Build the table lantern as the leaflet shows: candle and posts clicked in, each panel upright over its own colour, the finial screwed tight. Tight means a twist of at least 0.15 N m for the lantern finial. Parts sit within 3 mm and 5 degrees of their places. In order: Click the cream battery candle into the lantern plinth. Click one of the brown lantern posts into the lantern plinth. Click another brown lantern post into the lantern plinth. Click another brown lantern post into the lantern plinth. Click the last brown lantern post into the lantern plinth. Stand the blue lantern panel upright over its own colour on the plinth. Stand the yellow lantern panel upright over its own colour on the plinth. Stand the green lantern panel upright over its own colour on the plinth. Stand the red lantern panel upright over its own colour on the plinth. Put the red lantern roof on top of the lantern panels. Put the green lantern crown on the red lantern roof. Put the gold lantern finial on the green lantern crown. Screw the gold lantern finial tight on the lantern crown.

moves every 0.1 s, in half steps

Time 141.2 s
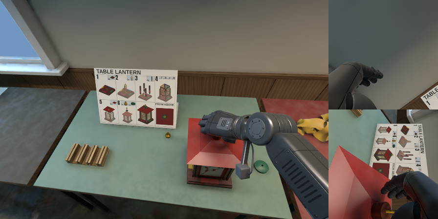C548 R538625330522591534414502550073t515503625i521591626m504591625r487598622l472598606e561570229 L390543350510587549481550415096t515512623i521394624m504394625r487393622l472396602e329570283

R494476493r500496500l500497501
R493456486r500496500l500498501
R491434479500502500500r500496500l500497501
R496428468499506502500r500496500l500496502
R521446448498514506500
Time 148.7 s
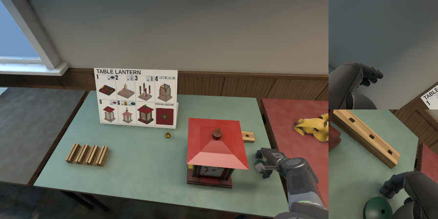C548 R594686329500600500511500599071t515504625i523590625m506590625r490540566l479539559e552597254 L390543350510587549481550415096t515512623i521394624m504394625r487393622l472396602e329570283

hold
R498496499
R498496499m500501500
hold
hold
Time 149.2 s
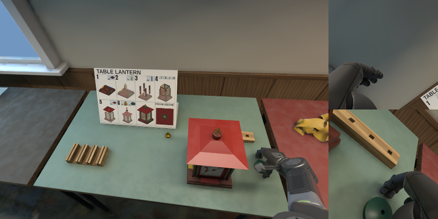C548 R595686329500600500511500599072t515504625i523590625m506591625r490540566l479539559e552597254 L390543350510587549481550415096t515512623i521394624m504394625r487393622l472396602e329570283

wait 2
Rt500501500i500498500m500498500
R497498497t500506500i500493500m500492500
Rt500510500i500489500m500488500
Rt500510500i500489500m500488500
Rt500510500i500490500m500490500
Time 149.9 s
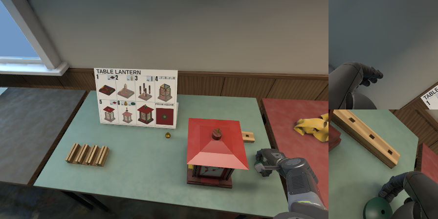C548 R594686329500600500511500599053t515512625i523580626m506580625r490540566l479539559e552597254 L390543350510587549481550415096t515512623i521394624m504394625r487393622l472396602e329570283

R499500497t500498500i500499500m500499500
R499504497t500504500i500499500m500499500
R497506497t501511499i500497499m500497499r500500497l501500498
R497508497t501517498i499494499m500494499
Rt501516498r500500497l501500497
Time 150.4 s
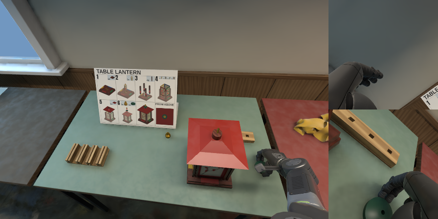C548 R595686329500600500511500599051t516512625i524579625m506579625r490540564l479539558e552597254 L390543350511587549481550415096t515512623i521394624m504394625r487393622l472396602e329570283

Rt500517497i499491499m500491498r500500497l501500497
R496510500500500500500r500500497
Rt500517498r500500497l500500498
Rm500492499r500500497l500500498
hold
R496508499r500501497l500501498
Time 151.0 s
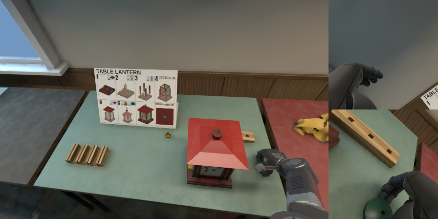C548 R595686329500600500512500599051t515512624i524577625m506578625r490540559l479539553e552598254 L390543350510587549481550415096t515512623i521394624m504394625r487393622l472396602e329570283

hold
hold
R496482499r500501499l500501499
R494464498
R492436499
R483414500r499501499l500501499
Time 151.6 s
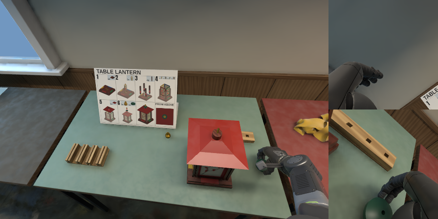C548 R594680329500600500511500599050t515513624i524578625m506578625r490541557l478541552e555591251 L390543350510587549481550415096t515512623i521394624m504394625r487393622l472396602e329570283

R479398498
R477392499
R477390499
R476394501
R474394500
